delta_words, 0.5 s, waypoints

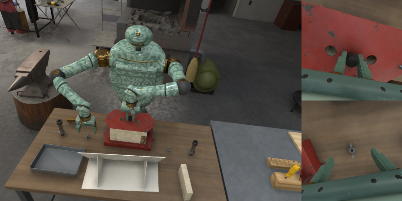R -305 1048 912, 0 100 0, -100 0 0, 92. L -32 932 941, 0 100 -1, -100 0 4, 25. Base. Camera 1108, 7 63 77, 99 -10 0

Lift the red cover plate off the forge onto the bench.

R right 1 up 19 L right 1 up 28 away 1 tipaway 0 close 10 B500500500
